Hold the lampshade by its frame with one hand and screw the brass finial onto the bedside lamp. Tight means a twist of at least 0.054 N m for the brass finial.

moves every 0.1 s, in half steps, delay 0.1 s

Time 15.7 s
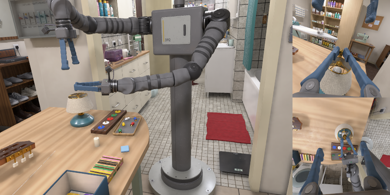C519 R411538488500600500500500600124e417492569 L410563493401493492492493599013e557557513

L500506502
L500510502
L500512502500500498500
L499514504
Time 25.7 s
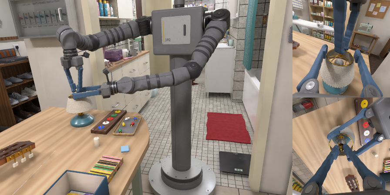C519 R411570493499600500592500460014e416518576 L409572494401507492492500600091e556556512

R500500500500440498500
R500500500500402498500
R500500500500374500500
R502502500500362500500
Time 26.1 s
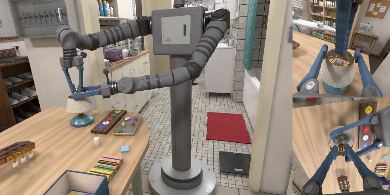C519 R411570494501600500600499494021e415515576 L409572494401506492492500600091e556556512

R500500500500358500500
R500500500500356500500
R498500500500356500500
R500500502500356500500
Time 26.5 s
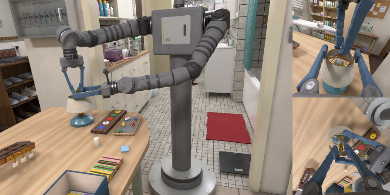C519 R411570493500600501575500567021e414510576 L409572494401507492492500600091e556556512

R500500502500354498500
R500500500500354498500
R500500500500354498500
R500500500498356500500
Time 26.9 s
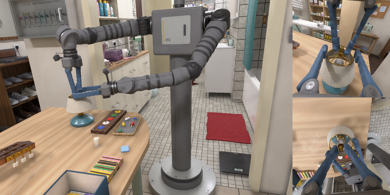C519 R411570494500600501503499600021e414506576 L409572494401506492492500600091e556556512

R498498500498356500500
R500500500498356500500
R500500500500354500500
R500500500500354500500
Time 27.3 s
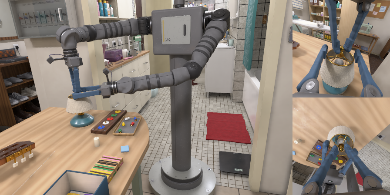C519 R411570494500600500430500571021e413502577 L409572494401506492492500600091e556556512

R498500500500354500500
R498500500500356500500
R500500500500356500500
R500500500500356500500
